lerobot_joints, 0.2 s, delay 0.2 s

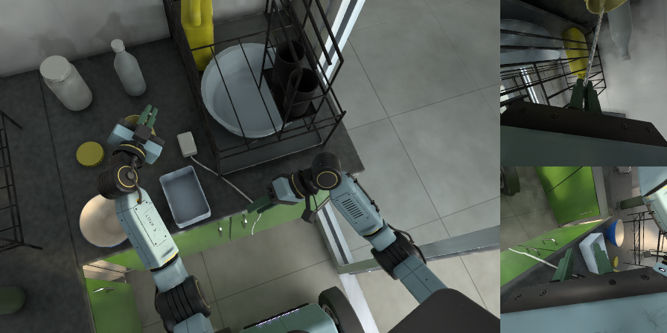R joints 38 6 -27 91 69 -89 47, 464 35 891, -4 80 -60, 6 60 80, 36. L joints 56 4 10 59 -138 58 106, 753 216 998, 83 -48 -29, 56 69 45, 5. Torso joints 221. Camera 287 173 1824, 29 -16 -94, -33 -94 6
{"right_j1.pos": 38.0, "right_j2.pos": 6.5, "right_j3.pos": -26.8, "right_j4.pos": 91.4, "right_j5.pos": 68.9, "right_j6.pos": -89.1, "right_j7.pos": 47.2, "right_grip.pos": 32, "left_j1.pos": 55.9, "left_j2.pos": 3.7, "left_j3.pos": 9.8, "left_j4.pos": 58.5, "left_j5.pos": -138.0, "left_j6.pos": 57.8, "left_j7.pos": 106.0, "left_grip.pos": 5, "t1.pos": 221.2}

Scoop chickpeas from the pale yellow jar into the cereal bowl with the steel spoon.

{"right_j1.pos": 38.0, "right_j2.pos": 6.5, "right_j3.pos": -26.8, "right_j4.pos": 91.4, "right_j5.pos": 68.9, "right_j6.pos": -89.1, "right_j7.pos": 47.2, "right_grip.pos": 32, "left_j1.pos": 61.2, "left_j2.pos": 5.9, "left_j3.pos": 12.9, "left_j4.pos": 42.3, "left_j5.pos": -132.9, "left_j6.pos": 56.1, "left_j7.pos": 103.3, "left_grip.pos": 0, "t1.pos": 221.1}
